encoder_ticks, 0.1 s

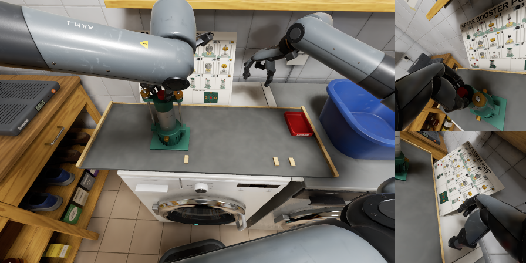R joints 42 79 -33 97 94 -61 -12, 623 -355 166, 0 -1 -100, 81 58 -1, 67, tips 16 5 124, 27 88 125, 6 89 125, -13 41 67. L joints 113 46 -92 117 82 -93 127, 526 3 237, 0 0 -100, -82 -57 0, 31, tips 17 -23 124, 26 -70 125, 6 -70 125, -13 -40 67. Torso joints 647. Base. Head -12 52. Camera 124 -15 546, 61 -13 -78, -21 -98 0
2524,2951,1671,3149,3116,1353,1907,67,16,5,124,27,88,125,6,89,125,-13,41,67,3330,2569,999,3380,2977,992,3488,31,17,-23,124,26,-70,125,6,-70,125,-13,-40,67,647,0,0,2048,1911,2635

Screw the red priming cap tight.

2524,2951,1671,3151,3116,1353,1908,68,17,4,124,28,89,125,6,89,125,-13,40,66,3330,2571,999,3382,2978,992,3487,29,17,-26,124,26,-68,125,6,-68,125,-13,-40,67,647,0,0,2048,1911,2634
